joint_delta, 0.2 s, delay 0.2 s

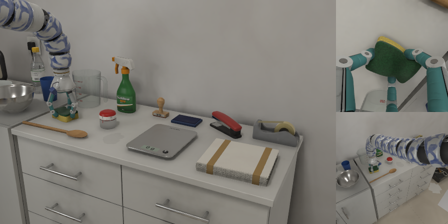R joints -38 19 17 4 19 -25 -76, 815 -57 27, 0 0 -100, 16 99 0, 57, tips 0 -40 147, 30 17 148, -30 17 148. Torso joints 807. Camera -200 -1041 541, 83 43 -35, 47 -88 1

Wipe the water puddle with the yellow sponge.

R497499502502504499501520t500486501i515509501m485509501
